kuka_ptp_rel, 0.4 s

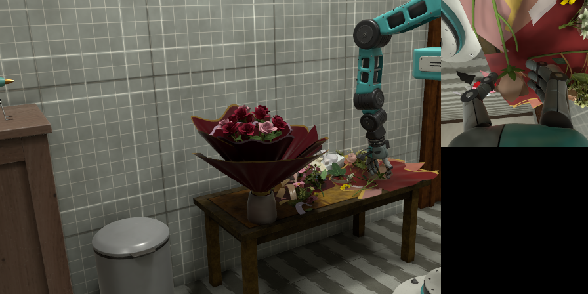R joints -12 103 84 16 -7 16, 393 -3 60, 5 -26 -96, 100 -2 5, 48, tips 0 -34 122, 19 24 123, 0 28 123, -19 28 123. Camera -714 1235 604, 86 -43 -25, -46 -89 -6

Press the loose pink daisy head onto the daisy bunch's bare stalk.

PTP_REL {A1 8.75, A2 0.67, A3 -0.10, A4 -2.35, A5 -1.95, A6 -6.06}
GRIP(32.4)
SET_thumb({thumb_x 0.0, thumb_y 1.9, thumb_z 0.7})
SET_index({index_x 0.0, index_y -1.2, index_z 0.0})
